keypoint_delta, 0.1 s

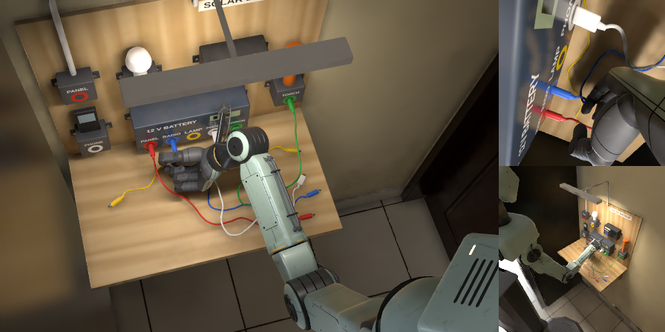R -114 1405 663, -97 25 2, 25 97 1, 10, tips 22 36 128, 24 77 131, 8 53 90, -13 49 80. Base. Camera 2405, 6 90 43, 100 -7 0

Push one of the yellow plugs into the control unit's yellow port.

R504497484498496500501505500t500498500i499502500m500500500r500500500 B500500500
